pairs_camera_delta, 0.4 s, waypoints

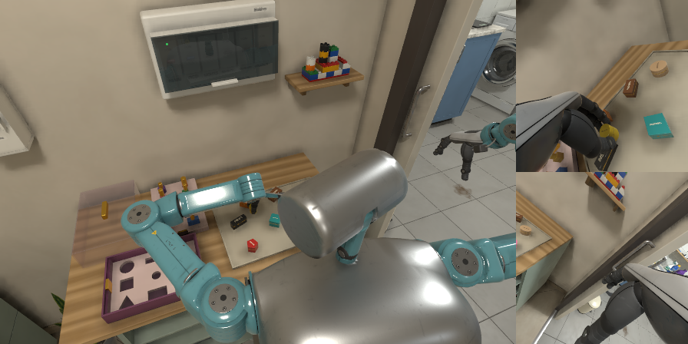R 574 -26 861, 3 75 66, -19 -65 74, 96, tips 15 -12 123, 21 106 124, 4 106 125. L -19 117 977, 3 74 67, 21 65 -73, 18, tips 15 -29 124, 24 -63 125, 6 -61 125. Base. Camera 826, -3 -75 -66

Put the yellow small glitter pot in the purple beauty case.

R: position x=+0 y=+0 z=+0 rotation rx=+0.0 ry=+0.1 rz=+0.0 | L: position x=-82 y=+38 z=-39 rotation rx=+0.0 ry=+7.0 rz=+6.1 grip=-15 thumb thumb_x=+0 thumb_y=-9 thumb_z=-2 index index_x=-1 index_y=+5 index_z=-1 middle middle_x=+0 middle_y=+6 middle_z=-2 | base forward=+0 left=+0 turn_left=+0.0
